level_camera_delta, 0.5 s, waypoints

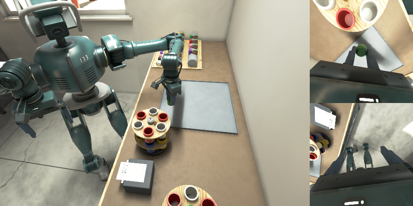R -378 443 375, 0 100 0, -89 0 -46, 110. L 40 568 611, 0 100 1, -38 0 93, 31. Base. Camera 777, -4 69 72, 100 6 0

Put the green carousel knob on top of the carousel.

R500500500 L425467425500482500489 B500500500
